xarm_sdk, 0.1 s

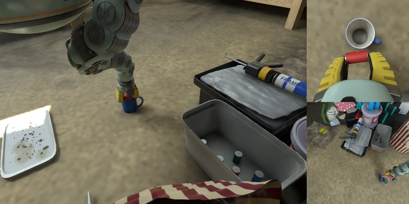R 102 202 130, -17 20 -96, 77 64 0, 47. Camera 445 -448 658, -25 74 -62, 96 26 -8
arm.set_servo_cartesian([101.7, 202.3, 129.6, 179.7, -15.3, 129.9])
arm.set_gripper_position(456)

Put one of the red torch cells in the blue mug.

arm.set_servo_cartesian([88.7, 226.7, 148.3, 179.7, -8.1, 132.7])
arm.set_gripper_position(365)
